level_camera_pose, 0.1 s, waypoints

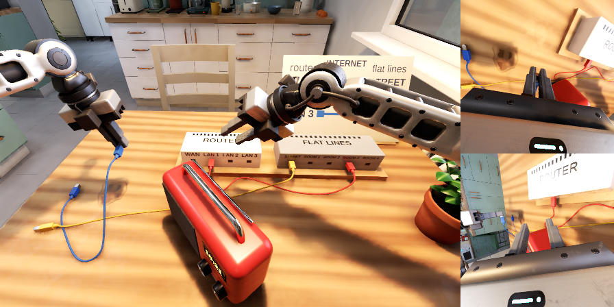R 7 280 390, -66 68 32, 74 65 16, 34. L -269 322 416, 23 97 8, 97 -24 7, 7. Base. Camera 1224, 0 65 76, 100 0 0
R502570348434568532574565516034 L433580354523597508597476507007 B500500500

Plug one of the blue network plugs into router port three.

R483567347429562534570569518034 L446569355555582519584446490000
